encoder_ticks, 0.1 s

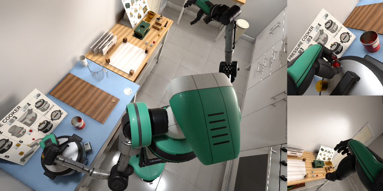R joints 83 35 -28 103 55 -90 24, 519 -146 1506, 47 18 -86, 81 30 51, 77, tips 15 1 124, 21 92 126, 4 93 125, -13 93 121, -27 93 108. L joints -44 11 79 110 66 -67 -33, 66 650 1009, 3 7 -100, -87 -49 -6, 10, tips 15 -34 124, 21 -59 125, 3 -57 125, -12 -52 122, -28 -54 109. Torso joints 420. Base. Camera -162 290 1986, 43 -19 -88, -18 -98 13
2995,2444,1732,3216,2676,1023,2316,77,15,1,124,21,92,126,4,93,125,-13,93,121,-27,93,108,1544,2177,2944,3294,2800,1282,1676,10,15,-34,124,21,-59,125,3,-57,125,-12,-52,122,-28,-54,109,420,0,0,2048

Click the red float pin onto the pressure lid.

2995,2445,1733,3216,2677,1023,2316,76,15,1,124,21,92,125,4,93,125,-13,92,122,-28,94,108,1538,2183,2955,3304,2806,1268,1688,12,15,-32,124,21,-60,125,3,-59,125,-12,-55,122,-28,-57,109,420,0,0,2048
